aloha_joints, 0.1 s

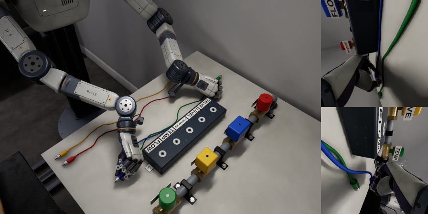R joints 63 -5 -77 34 -2 -67 28, 761 -105 42, 21 -77 -60, 96 26 0, 2, tips 16 35 124, 17 59 125, 6 45 63, -10 43 56, -22 42 51. L joints 36 33 -43 75 -15 -78 21, 635 435 12, -9 79 -60, -99 -11 0, 16, tips 15 -25 124, 15 -68 126, 7 -43 74, -10 -41 66, -22 -39 59. Torso joints 723. Base. Camera 1127 -201 807, -53 37 -76, 57 82 0
[0.620, 0.569, -0.749, 1.310, -0.268, -1.358, 0.368, 0.16, 0.015, -0.025, 0.124, 0.015, -0.068, 0.126, 0.007, -0.043, 0.074, -0.010, -0.041, 0.066, -0.022, -0.039, 0.059, 1.103, -0.089, -1.344, 0.601, -0.035, -1.173, 0.486, 0.02, 0.016, 0.035, 0.124, 0.017, 0.059, 0.125, 0.006, 0.045, 0.063, -0.010, 0.043, 0.056, -0.022, 0.042, 0.051, 0.723, 0.000, 0.000, 0.000]

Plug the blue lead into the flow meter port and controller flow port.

[0.620, 0.566, -0.751, 1.308, -0.270, -1.358, 0.370, 0.11, 0.015, -0.030, 0.124, 0.015, -0.062, 0.126, 0.007, -0.043, 0.073, -0.010, -0.041, 0.065, -0.021, -0.040, 0.059, 1.103, -0.090, -1.343, 0.598, -0.035, -1.171, 0.486, 0.00, 0.020, 0.061, 0.113, 0.020, 0.034, 0.113, 0.006, 0.045, 0.063, -0.010, 0.042, 0.056, -0.022, 0.042, 0.051, 0.723, 0.000, 0.000, 0.000]
